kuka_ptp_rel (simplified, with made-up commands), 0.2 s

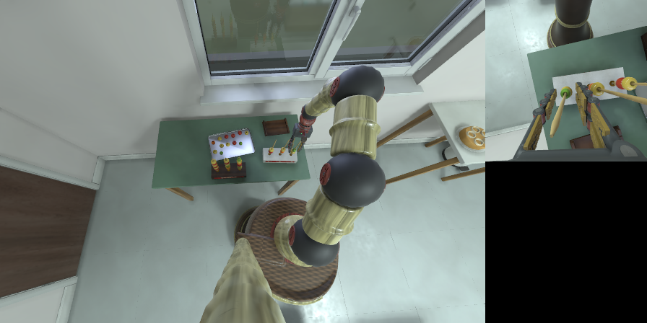R joints 3 36 39 80 -2 41 -4, 536 -30 125, -27 -1 -96, -6 100 0, 43. Torso joints 378. Base. Camera 35 201 1083, 35 6 -93, 18 -98 0

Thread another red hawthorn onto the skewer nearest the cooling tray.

PTP_REL {A1 0.02, A2 -1.92, A3 -0.34, A4 1.16, A5 0.04, A6 1.07, A7 -0.08}
